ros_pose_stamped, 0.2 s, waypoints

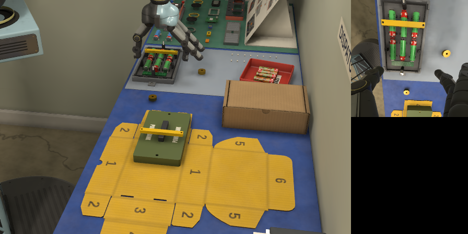R 545 -69 910, 1 0 -100, 84 -54 1, 133, tips 0 -79 176, 30 124 157, 0 77 178, -30 125 157. Base. Camera 18 -1348 1610, 34 75 -57, 91 -41 0
pose: {position: {x: 0.5452, y: -0.0688, z: 0.9102}, orientation: {x: 0.877, y: 0.481, z: 0.004, w: 0.001}}
gripper: {position: 0.1326}
thumb: {thumb_x: 0.0000, thumb_y: -0.0791, thumb_z: 0.1765}
index: {index_x: 0.0303, index_y: 0.1244, index_z: 0.1574}
middle: {middle_x: 0.0000, middle_y: 0.0768, middle_z: 0.1783}
ring: {ring_x: -0.0303, ring_y: 0.1247, ring_z: 0.1570}
base: {forward: 0.0000, left: 0.0000, turn_left: 0.000}

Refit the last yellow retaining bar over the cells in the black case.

pose: {position: {x: 0.5189, y: -0.1317, z: 0.9095}, orientation: {x: 0.877, y: 0.481, z: 0.002, w: 0.002}}
gripper: {position: 0.1329}
thumb: {thumb_x: 0.0000, thumb_y: -0.0794, thumb_z: 0.1763}
index: {index_x: 0.0303, index_y: 0.1241, index_z: 0.1578}
middle: {middle_x: 0.0000, middle_y: 0.0769, middle_z: 0.1781}
ring: {ring_x: -0.0303, ring_y: 0.1246, ring_z: 0.1571}
